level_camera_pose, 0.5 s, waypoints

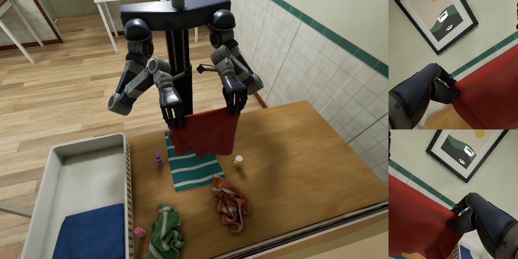R -53 502 400, 22 82 -53, 24 -57 -78, 3, tips 16 32 125, 22 50 126, 8 49 126, -13 47 121, -27 49 109. L 143 501 459, 12 82 -56, -24 57 78, 2, tips 16 -33 125, 22 -50 126, 7 -50 127, -13 -48 122, -28 -49 109. Base. Camera 1733, -1 80 59, 100 1 0
R487625350522582447524443422003t500500500i500500500m500500500r500500500l500500500 L536625365512582444476557578002t500500500i500500500m500500500r500500500l500500500 B500500500

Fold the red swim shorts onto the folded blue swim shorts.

R487625350522582447524443421000t502534486i496481492m497489494r500501500l500501500 L536625365512582444476557578000t503466485i497519491m498511494r500501499l501500500 B527345506
